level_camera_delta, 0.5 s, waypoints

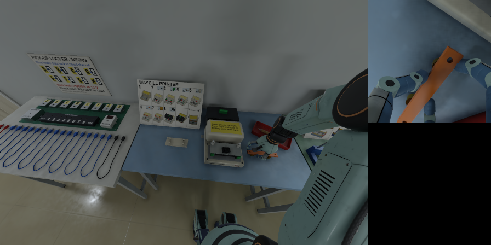R 415 650 299, 0 100 0, 11 0 99, 51, tips 0 -11 147, 39 23 147, -39 22 147. Base. Camera 692, 0 78 63, 100 0 0

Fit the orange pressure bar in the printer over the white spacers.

R469413503500500500485t500511495i495492499m505491499 B500500500
